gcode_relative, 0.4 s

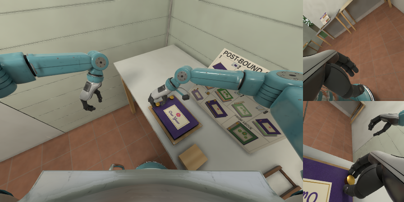R 460 -37 883, 1 -2 -100, -4 100 -2, 27, tips 16 26 124, 24 67 125, 7 68 125. L 431 287 928, 0 0 -100, 86 -52 0, 33, tips 15 -23 124, 24 -70 125, 7 -71 126. Base. Head 0 54. Camera 138 0 1361, 58 0 -81, 0 -100 0

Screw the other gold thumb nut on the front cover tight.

T1 G91 G1 X0.3 Y-0.2 Z-0.2 A0.3 B0.5 C42.0 S27.8
T2 G91 G1 X0.0 Y0.0 Z0.0 A0.0 B0.0 C0.0 S32.8
